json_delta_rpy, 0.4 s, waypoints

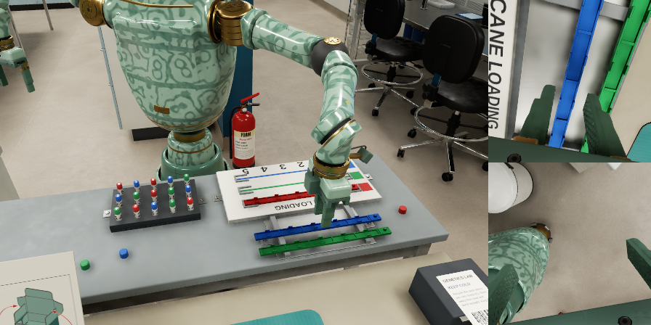R 319 -431 966, 0 0 -100, 0 -100 0, 110. L 464 612 900, 0 0 -100, 82 58 0, 30. Base. Camera 1077 692 1457, -75 -32 -57, -39 92 0

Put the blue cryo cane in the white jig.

{"right": {"position": {"x": 0.2, "y": 0.0, "z": 0.1}}, "left": {"position": {"x": 0.3, "y": 0.4, "z": -21.5}, "rotation": {"roll": 0.1, "pitch": -0.2, "yaw": -0.3}}}
